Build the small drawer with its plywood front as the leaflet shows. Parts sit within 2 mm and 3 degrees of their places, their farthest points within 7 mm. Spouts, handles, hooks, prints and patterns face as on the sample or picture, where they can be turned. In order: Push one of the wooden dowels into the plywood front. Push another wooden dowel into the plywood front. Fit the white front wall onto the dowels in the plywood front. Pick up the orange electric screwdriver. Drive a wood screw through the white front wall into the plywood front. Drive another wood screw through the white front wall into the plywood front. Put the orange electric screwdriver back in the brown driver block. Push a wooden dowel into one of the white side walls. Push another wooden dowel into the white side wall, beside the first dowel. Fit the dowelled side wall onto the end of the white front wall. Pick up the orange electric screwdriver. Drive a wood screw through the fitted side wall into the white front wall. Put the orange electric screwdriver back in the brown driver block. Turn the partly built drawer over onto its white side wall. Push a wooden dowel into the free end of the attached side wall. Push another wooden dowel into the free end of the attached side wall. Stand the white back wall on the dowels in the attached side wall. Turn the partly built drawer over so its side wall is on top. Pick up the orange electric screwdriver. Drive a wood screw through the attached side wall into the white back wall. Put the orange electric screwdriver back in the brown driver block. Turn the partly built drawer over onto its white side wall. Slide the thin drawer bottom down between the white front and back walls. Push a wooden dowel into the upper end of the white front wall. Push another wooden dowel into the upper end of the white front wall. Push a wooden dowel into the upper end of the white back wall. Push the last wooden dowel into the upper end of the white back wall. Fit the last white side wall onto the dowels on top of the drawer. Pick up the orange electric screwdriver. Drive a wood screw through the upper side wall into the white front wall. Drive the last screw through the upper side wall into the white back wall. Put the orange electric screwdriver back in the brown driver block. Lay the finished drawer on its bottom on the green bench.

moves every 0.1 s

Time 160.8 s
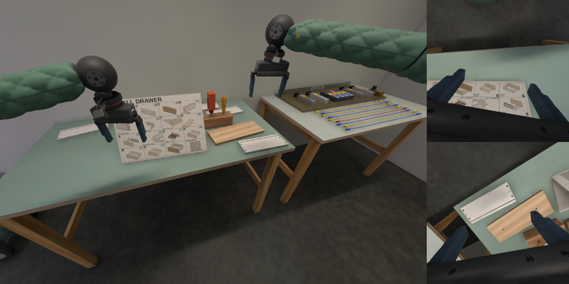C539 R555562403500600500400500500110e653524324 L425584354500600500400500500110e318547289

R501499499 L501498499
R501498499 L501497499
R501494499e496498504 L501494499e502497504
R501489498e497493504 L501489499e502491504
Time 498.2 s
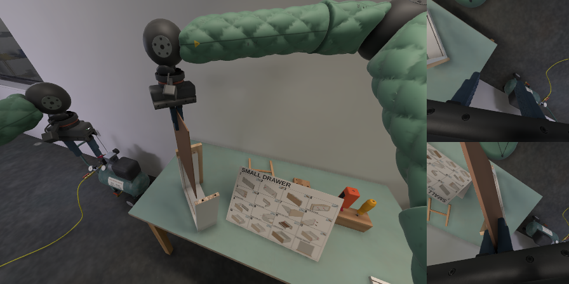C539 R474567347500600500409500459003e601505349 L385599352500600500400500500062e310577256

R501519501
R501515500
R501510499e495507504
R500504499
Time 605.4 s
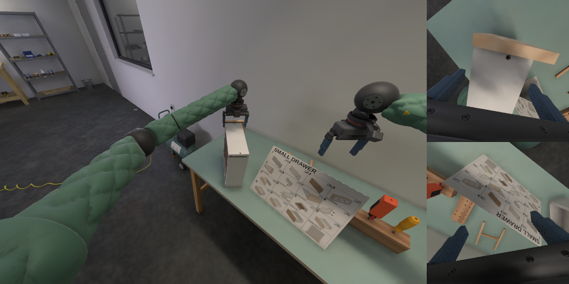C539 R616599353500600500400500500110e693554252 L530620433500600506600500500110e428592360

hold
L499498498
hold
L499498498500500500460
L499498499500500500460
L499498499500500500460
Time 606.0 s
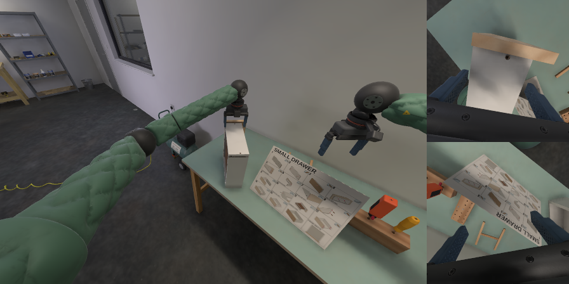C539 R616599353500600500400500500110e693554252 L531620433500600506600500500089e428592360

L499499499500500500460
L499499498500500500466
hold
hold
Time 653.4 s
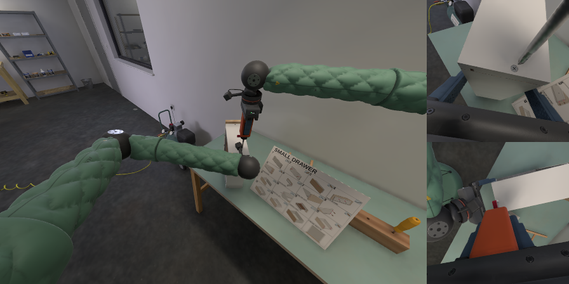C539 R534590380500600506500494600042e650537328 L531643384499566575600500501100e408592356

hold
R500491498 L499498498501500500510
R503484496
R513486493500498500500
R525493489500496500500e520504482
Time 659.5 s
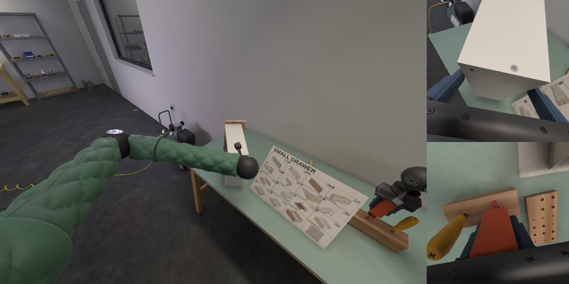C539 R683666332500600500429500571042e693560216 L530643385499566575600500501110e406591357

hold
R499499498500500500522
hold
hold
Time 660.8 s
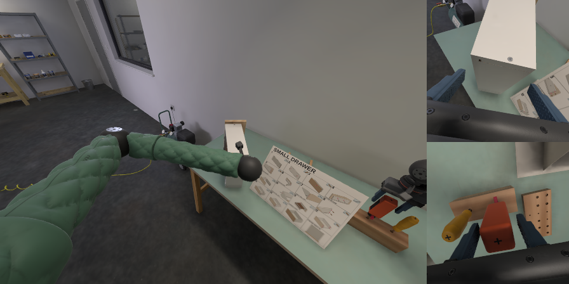C539 R683655333500600500429500571064e693560212 L530635377500566575600500501110e406589358

R499471500e500502500 L484485492498494493500
R498471500e500503501 L478486498496491490500
R494472502500501500500e501501505 L473486501495488488500
R490474504499503502476e501501511 L470486503495487487500
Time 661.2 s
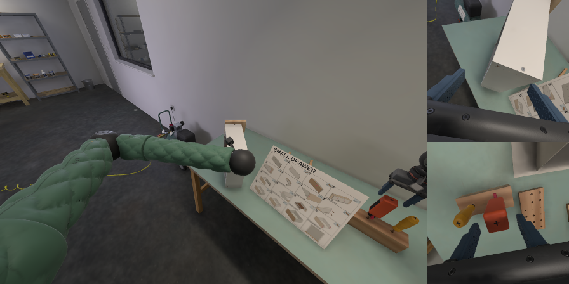C539 R682643333500600500430500571064e693560209 L522629375499570571598487514110e397592355

R482477509498508506500 L469487504496487487500
R476476515497512508500 L469487505496487488500
R470478517496514510500 L469487504495487488500
R467477519496514510500 L469487504495487488500
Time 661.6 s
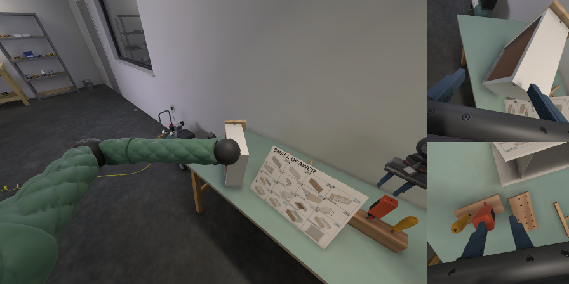C539 R673634339489599497441496581040e694560216 L509624377500575566590471533110e384596348

R465477520495515511500 L468486504496486488500
R465478520494515511500 L469486503496485489500
R464480521493515511500 L469486503495485489500
R464484521493514510500 L469486504495486489500
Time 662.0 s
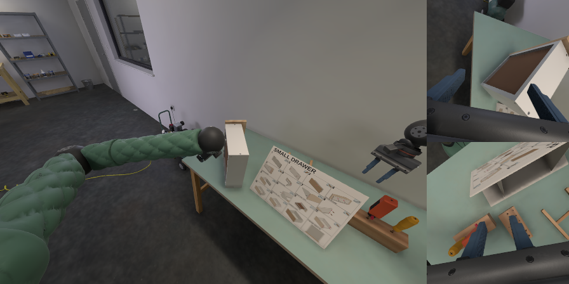C539 R659625348473596493461496592040e695559227 L497619379499579561574460553110e373599341

R464487521492514510500 L468487504495485489500
R463488522492514510500 L468486504496485489500
R462491522491513510500 L469486504496485490500
R462493522491513509500 L468485504495485490500
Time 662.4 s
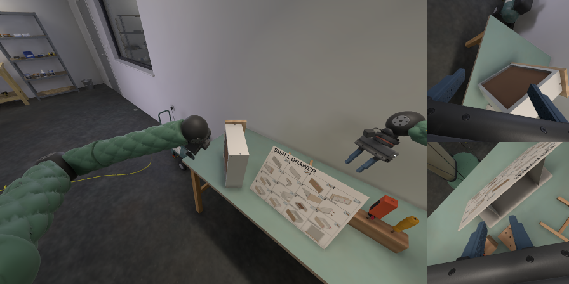C539 R644621358457590488480504598040e695558240 L484614381500583555554454570110e363600334

R462495523490513509500 L469486503495484490500
R462496523490513509500 L469487503495484491500
R462497522489513509500 L469487503495485491500
R462497522489512509500 L469486503495484491500
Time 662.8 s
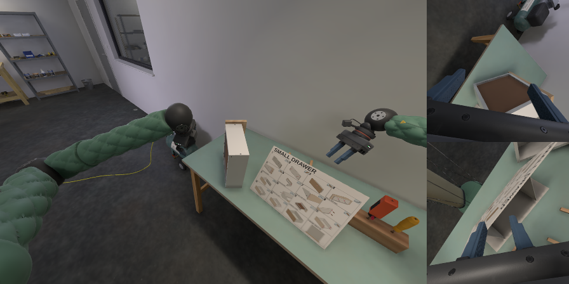C539 R628620368443581484498518598040e693558255 L471608383500588548529454584110e355600327

R462496522489512509500e490495542 L469487502496484492500e484493489
R462496523488511509500 L469488501496484492500e479480489
R462495524487511508500 L468488499495484492500e480480488
R462497523487511508500 L468489498495483492500
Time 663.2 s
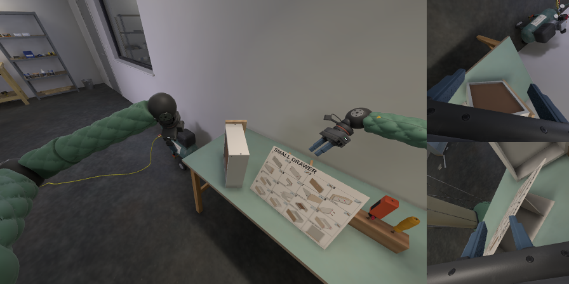C539 R613619378431570481511536593040e690556269 L458603384500591542503458591110e346594321

R462496523487510508500 L469491496495483493500
R462496523486510509500 L469492494495483493500
R463496523485509508500 L469493493495484493500e485494484
R463496523485509508500 L468494491495483494500e479482482
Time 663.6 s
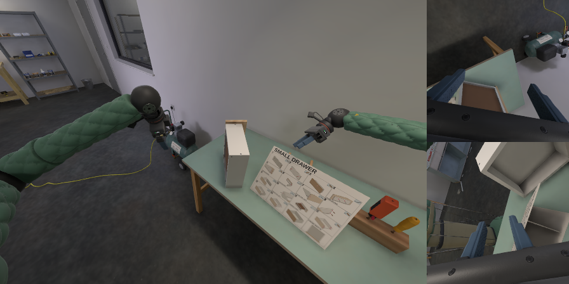C539 R597618388421557478518556581040e684558284 L446600382500594535476466591110e338592313

R462496523485508508500 L468495489495483494500e480482481
R463496522485507508500 L469496488495483494500e482490480
R463498522485507507500 L469497486495483494500e485497479
R464500523484507507500 L469498485495483495500
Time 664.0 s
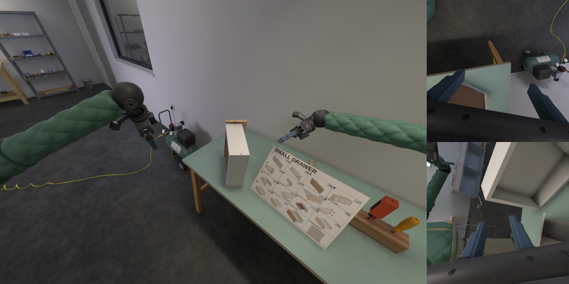C539 R582618398412542476518575563040e677560298 L433599378500596528451475584110e329586302

R465502523484506507500 L469499484495483495500
R464504523484505508500 L469500483495482496500
R464504523484505508500e469516541 L469499483495482496500
R465506522483504507500 L469499483495482496500
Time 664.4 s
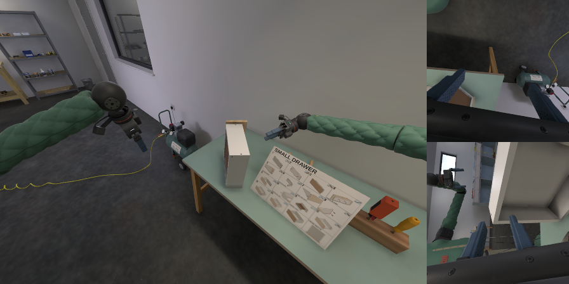C539 R569620407407528474514588545040e668566312 L422599372500598522432484572110e322584291

R466507521483503507500 L469499484495482496500
R466510521483503507500 L469499483495482497500
R469510520484503507500 L469499483495482497500
R472509518485502506500 L469498483495482498500
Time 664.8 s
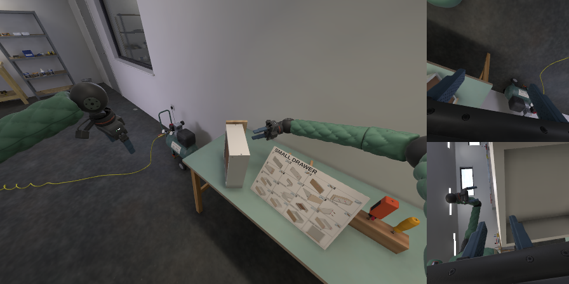C539 R555624417404512474506598521040e657574324 L409600365500599515415492552110e315579277

R480506513489501505500e472516523 L470498483495482498500
R487503509493500503500 L471499483495482498500
R494501504497500502500 L471498483495482499500
L471498483495483499500
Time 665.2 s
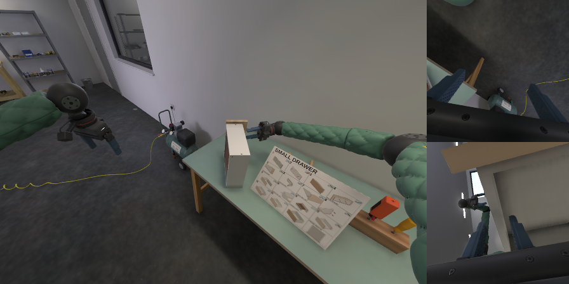C539 R547626423404501473500600506040e650578330 L395599358500600507403498524110e310572264

L473499484496484499500
L476498486496485500500
L482498489497488500500
L489499493498492500500
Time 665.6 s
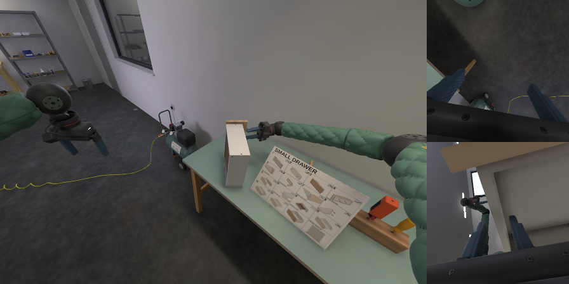C539 R547626423404501474499600506040e650578330 L385599353500600502400500505110e307566254

L495499496
hold
L501498499500500500500
hold
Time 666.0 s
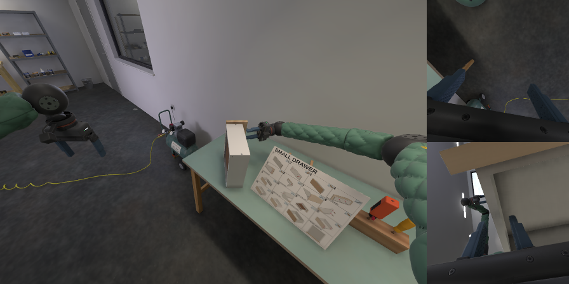C539 R547627423404501474499600506040e650578330 L382600352500600500400500500110e307565252

hold
hold
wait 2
R503499498 L503499498
hold
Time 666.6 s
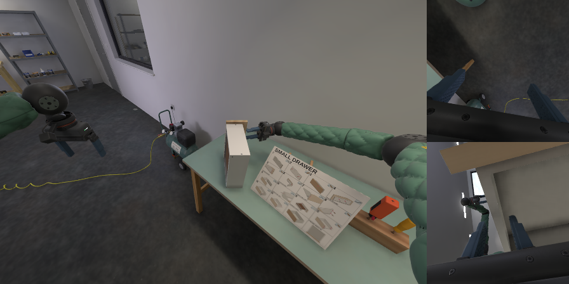C539 R547626423404501474499600506040e650578330 L382600352500600500400500500110e307565252

R503499498
hold
L501498499
hold
R497499496
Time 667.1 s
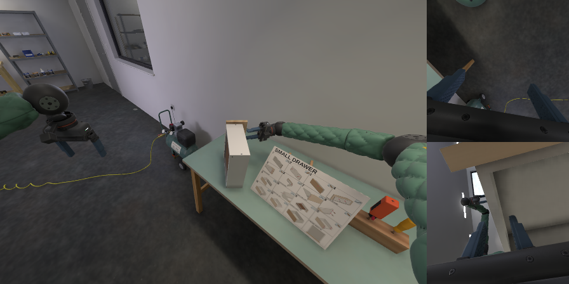C539 R548627423404501474499600506040e650578330 L383600352500600500400500500110e307565252

R491499493500501500500
R486499491
R483499490500501500500
R482499491
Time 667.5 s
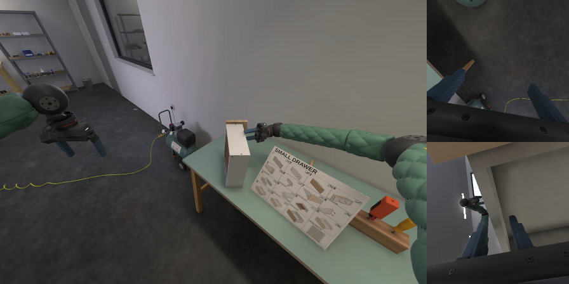C539 R543627421403501475500600506040e651579329 L383600352500600500400500500110e307565252

R482499492
R485499494e490502508
R489499495e490500509
R494498497e492502506
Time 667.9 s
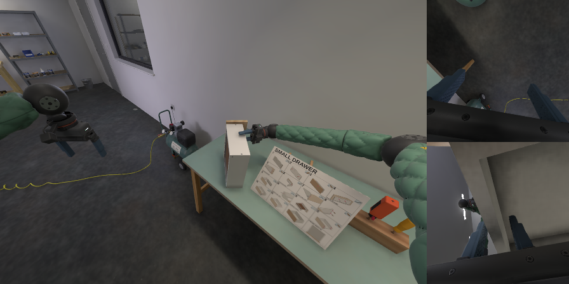C539 R535627418403501475500600506040e650578330 L383600352500600500400500500110e307566252

hold
hold
R501499499500500500460
hold
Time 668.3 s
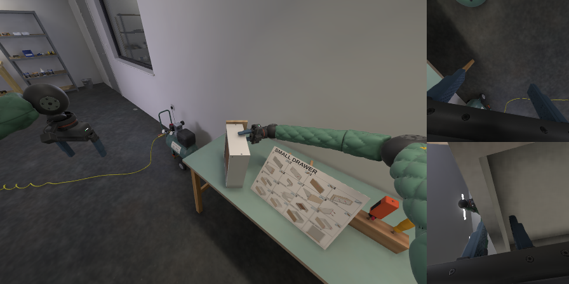C539 R535627418403501475500600506040e650579330 L383600352500600500400500500110e307566252

hold
hold
hold
hold
R495494499500500497500
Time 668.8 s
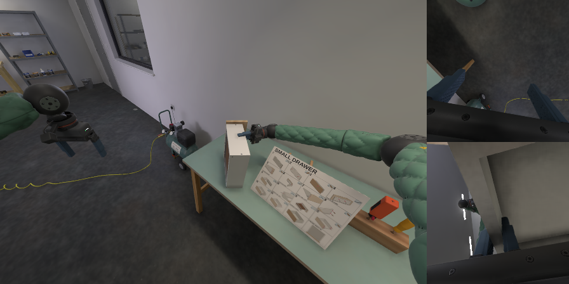C539 R535627418403501475500600506015e650579330 L383600352500600500400500500110e307566253

R488489499500500494500
R480485503500499491500
R478482508501498489500
R483483514502495489500
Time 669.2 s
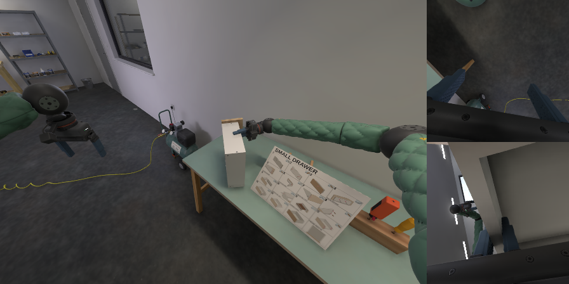C539 R527624419405515473515599504015e646570334 L383600352500600500400500500110e307565251

R492484520503493491500e464481529
R498490527503491491500e455485532
R501494532504490489500
R502499533505489487500
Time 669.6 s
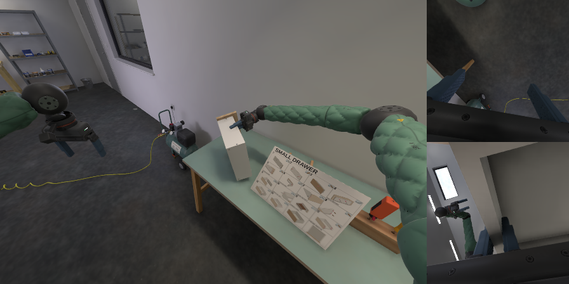C539 R525622430414532461531595508015e631561345 L383599351500600500400500500110e307565251

R503503529506490488500
R502505523505490489500
R502508518505490488500
R497509512506492488500
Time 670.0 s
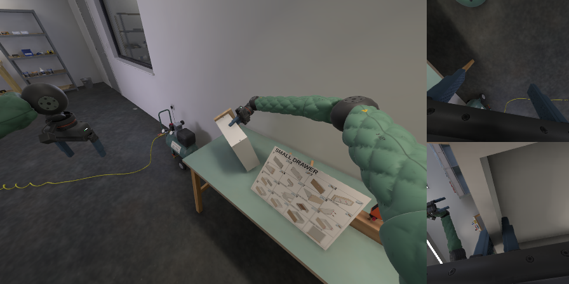C539 R526627440429549450547586519015e612558354 L383600351500600500400500500110e307565250

R492512506506495488500
R482518498506497486500e461497512
R474525492507498483500e462494511
R467528488509498482500e460494511 Le502507510
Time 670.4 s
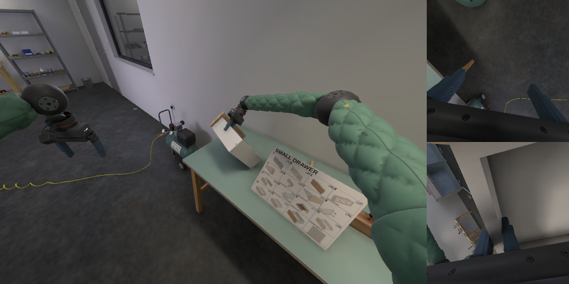C539 R518636441443566451561574528015e601555358 L383600351500600500400500500110e307565250

R466529486508499482500e460495510
R467530485507499482500
R470532486507499482500e458509510
R472534488506499482500e456515508
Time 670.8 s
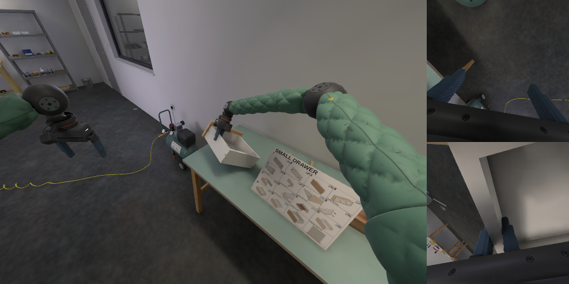C539 R504650436463583459578552535015e590550362 L384600351500600500400500500110e308565251

R474536488506499482500e455521508
R475536489506499483500e454523507
R478540489506499482500e452533505 Le502507509
R481539490506500483500e452533504
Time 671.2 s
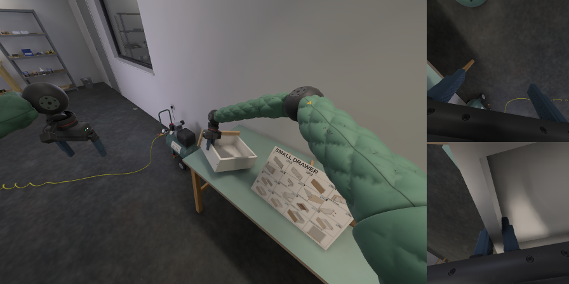C539 R493667432486594468588527539015e576555364 L384599351500600500400500500110e308565252

R485538491505499484500e454536501
R489530493504500487500e459534500
R494524495503500490500e468533498
R497515496502500493500e475529498
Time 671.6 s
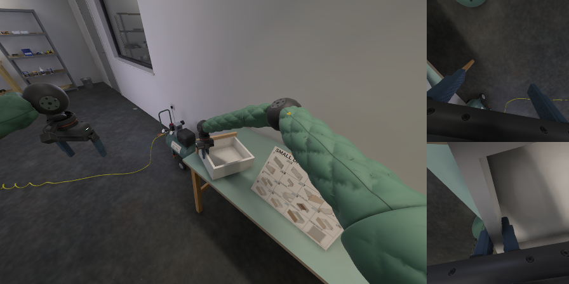C539 R488683430504597474591506540015e564565364 L384600351500600500400500500110e308565252

R499509497501500495500e480525497
R499507497501500497500
R499505497501500497500
hold
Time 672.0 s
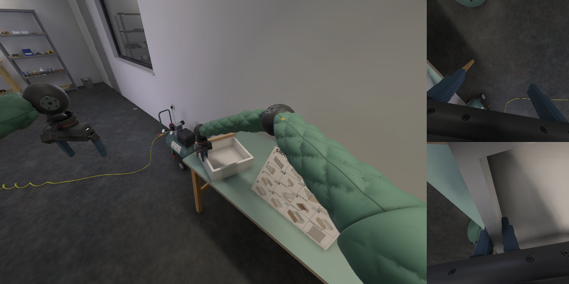C539 R487688429511597477591500541015e560570364 L384600351500600500400500500110e308565252

R500501498500500500529
hold
hold
hold
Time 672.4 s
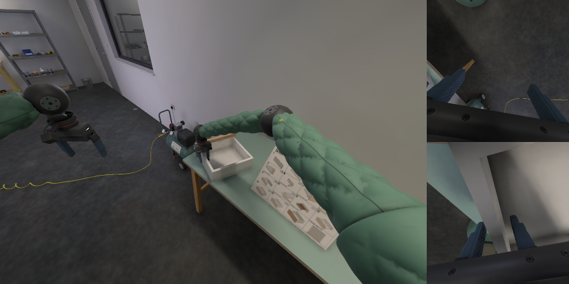C539 R487688430511597477591500541044e560570364 L384600352500600500400500500110e308565253

hold
hold
hold
hold
hold
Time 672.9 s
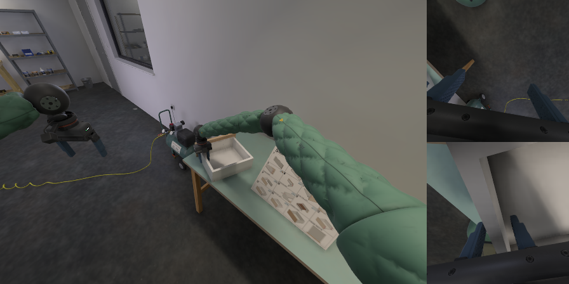C539 R487688430511597477591500541044e560570364 L384600352500600500400500500110e308565252

R501490501
R500482503
R498470506
R497462507
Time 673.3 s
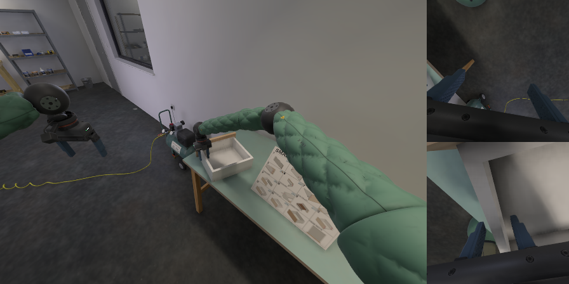C539 R486682431511597477591500541044e560567364 L384600352500600500400500500110e308565252

R497455509
R497454509
R496456509
R496459509
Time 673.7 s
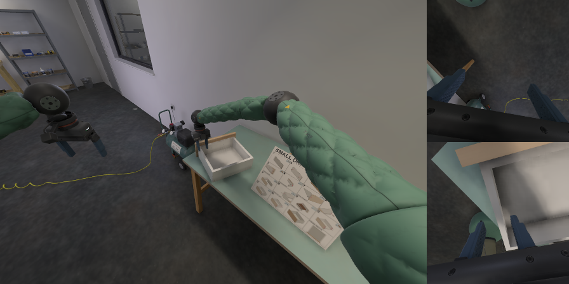C539 R484664436511597477591500541044e561557365 L384600352500600500400500500110e308565252

R498469506
R499478504
R500489501
hold
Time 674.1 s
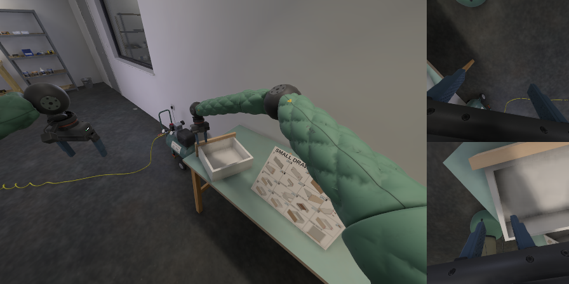C539 R483655438511597477591500541044e560553365 L384600352500600500400500500110e308565253

hold
hold
hold
hold
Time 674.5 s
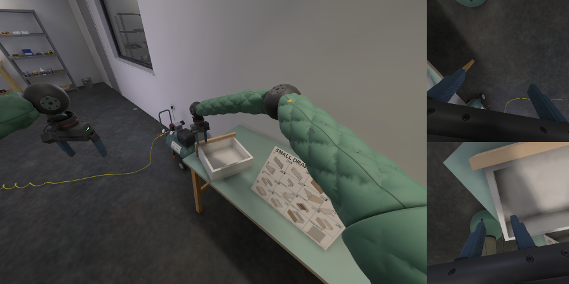C539 R483655438511597477591500541044e560553365 L384600352500600500400500500110e308565252

hold
hold
hold
hold
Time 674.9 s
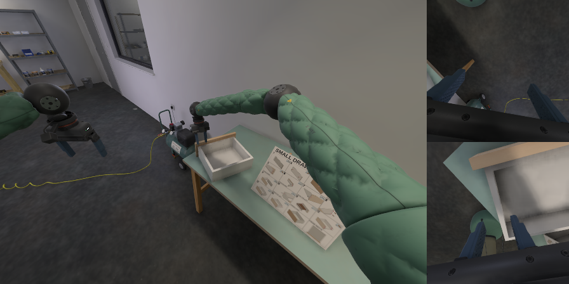C539 R483655438511597477591500541044e560553365 L384600352500600500400500500110e308565252

done
